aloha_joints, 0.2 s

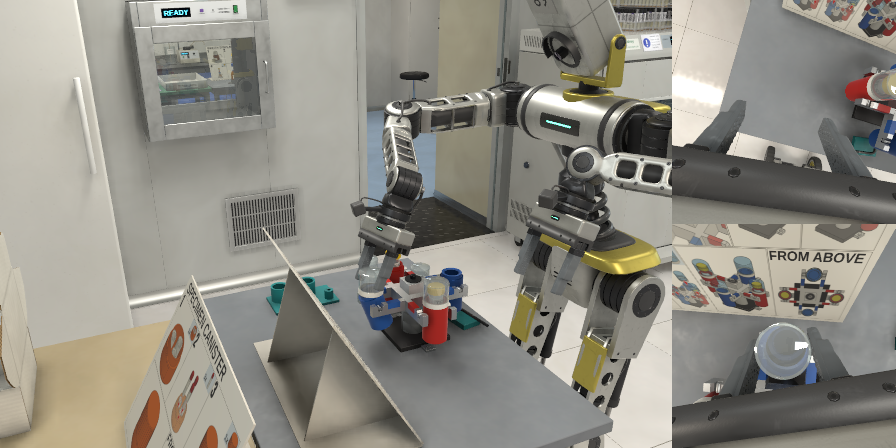R joints 87 14 -103 80 -114 62 61, 561 -6 153, 43 10 -90, 24 -97 1, 50. L joints 85 78 -86 142 -114 81 69, 362 262 232, 42 2 -91, 6 -100 1, 80. Torso joints 473. Base. Camera 1055 1025 722, -35 -86 -36, -92 39 -3
[1.475, 1.357, -1.493, 2.478, -1.998, 1.410, 1.211, 0.73, 1.524, 0.247, -1.797, 1.405, -1.991, 1.082, 1.073, 0.45, 0.473, 0.000, 0.000, 0.000]

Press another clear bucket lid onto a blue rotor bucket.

[1.478, 1.356, -1.492, 2.477, -1.994, 1.412, 1.210, 0.73, 1.521, 0.241, -1.795, 1.389, -1.965, 1.091, 1.049, 0.36, 0.472, 0.000, 0.000, 0.000]
